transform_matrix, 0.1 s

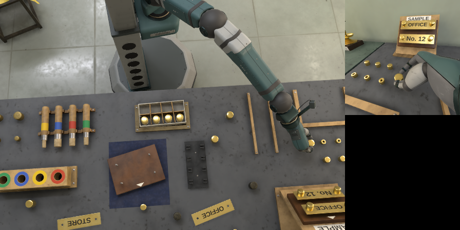R 501 -726 47, 66 -15 -73, -23 -97 0, 13, tips 15 26 124, 15 64 125, 7 44 68. Base. Camera -61 -824 1207, 6 26 -96, 98 -21 1
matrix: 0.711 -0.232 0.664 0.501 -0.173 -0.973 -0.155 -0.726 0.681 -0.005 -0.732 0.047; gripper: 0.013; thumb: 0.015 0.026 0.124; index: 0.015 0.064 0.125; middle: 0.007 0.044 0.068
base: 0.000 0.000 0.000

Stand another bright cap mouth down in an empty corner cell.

matrix: 0.708 -0.249 0.661 0.474 -0.186 -0.968 -0.166 -0.710 0.681 -0.005 -0.732 0.071; gripper: 0.000; thumb: 0.016 0.033 0.122; index: 0.016 0.057 0.124; middle: 0.007 0.044 0.066
